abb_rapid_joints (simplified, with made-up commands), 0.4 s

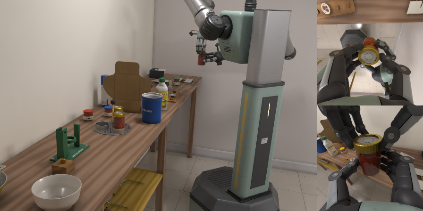R joints 27 58 -52 128 -19 3 143, 453 -6 224, 30 93 -20, 95 -31 1, 47, tips 0 -33 144, 23 30 146, 0 31 147, -23 31 146. L joints 130 8 -117 105 -59 35 -44, 458 -1 280, -4 1 -100, 63 -78 -3, 46, tips 0 29 144, 23 -23 146, 0 -35 147, -23 -27 146. Torso joints 690. Base. Camera -1391 1380 590, 83 -48 -29, -49 -87 4
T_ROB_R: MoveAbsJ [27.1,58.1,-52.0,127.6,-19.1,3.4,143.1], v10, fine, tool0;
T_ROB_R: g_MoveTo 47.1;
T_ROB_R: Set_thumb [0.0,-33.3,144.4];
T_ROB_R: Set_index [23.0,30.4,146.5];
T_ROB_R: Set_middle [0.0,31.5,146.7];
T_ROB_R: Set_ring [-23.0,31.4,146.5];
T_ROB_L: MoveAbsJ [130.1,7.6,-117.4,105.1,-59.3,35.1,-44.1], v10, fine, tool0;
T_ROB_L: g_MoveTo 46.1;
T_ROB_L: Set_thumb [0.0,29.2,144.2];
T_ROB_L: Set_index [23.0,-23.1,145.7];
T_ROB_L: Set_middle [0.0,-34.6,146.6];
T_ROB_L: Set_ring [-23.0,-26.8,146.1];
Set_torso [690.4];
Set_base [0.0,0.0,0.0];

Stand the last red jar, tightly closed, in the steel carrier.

T_ROB_R: MoveAbsJ [27.3,58.0,-52.0,127.4,-19.2,3.5,143.4], v10, fine, tool0;
T_ROB_R: g_MoveTo 32.1;
T_ROB_R: Set_thumb [0.0,-0.9,132.7];
T_ROB_R: Set_index [23.0,14.6,142.7];
T_ROB_R: Set_middle [0.0,12.3,141.8];
T_ROB_R: Set_ring [-23.0,12.2,141.6];
T_ROB_L: MoveAbsJ [135.2,5.5,-122.7,107.5,-51.1,36.0,-84.6], v60, fine, tool0;
T_ROB_L: g_MoveTo 31.1;
T_ROB_L: Set_thumb [0.0,-0.5,132.0];
T_ROB_L: Set_index [23.0,-10.0,142.0];
T_ROB_L: Set_middle [0.0,-11.5,141.7];
T_ROB_L: Set_ring [-23.0,-9.8,141.4];
Set_base [0.0,0.1,0.0];
